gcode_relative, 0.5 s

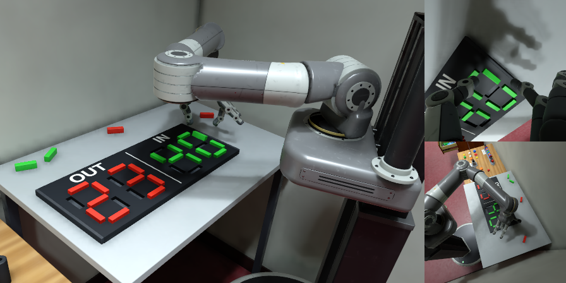R 457 -247 884, -5 -2 -100, -94 -34 5, 66, tips 0 -46 176, 30 122 159, 0 43 178, -30 124 157. Camera 154 883 1439, 20 -86 -48, -95 -28 11

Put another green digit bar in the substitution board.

G91 G1 X2.9 Y6.5 Z-3.4 A0.2 B-0.7 C-21.1 S66.6
